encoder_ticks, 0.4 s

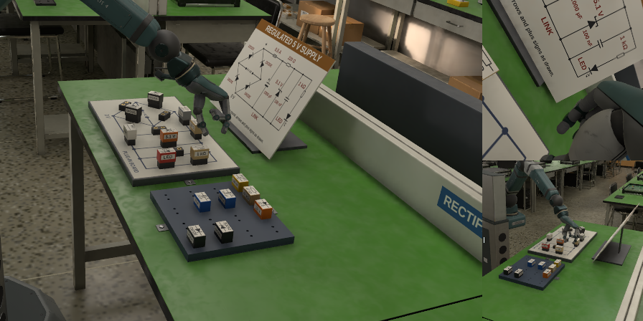R joints 97 33 92 12 -34, -22 -659 76, -36 -15 -92, 34 -94 2, 19, tips 15 23 124, 15 70 125, 6 43 73. Torso joints 529. Base. Camera -1383 -559 664, 89 -11 -44, -8 -99 10
3146,2419,3090,2186,1661,19,15,23,124,15,70,125,6,43,73,529,0,0,2048

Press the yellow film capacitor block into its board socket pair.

3240,2516,2943,2197,1538,19,16,23,124,15,70,125,6,43,74,529,0,0,2048
